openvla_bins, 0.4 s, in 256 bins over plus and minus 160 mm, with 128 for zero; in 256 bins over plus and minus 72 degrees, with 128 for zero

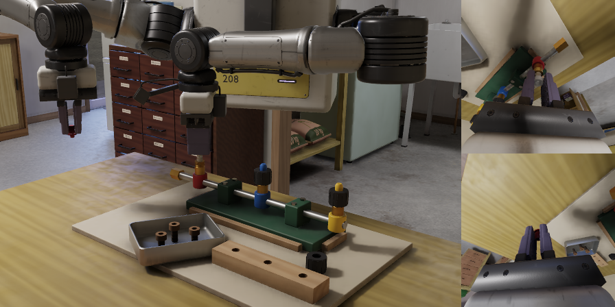R -281 -50 1053, 0 96 29, 97 -7 21, 10. L -56 -14 1074, 0 96 29, 7 -29 95, 16. Base. Camera 417, 0 -96 -29

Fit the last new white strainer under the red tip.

128 128 128 128 128 128 26 128 138 131 128 128 128 37 128 128 128
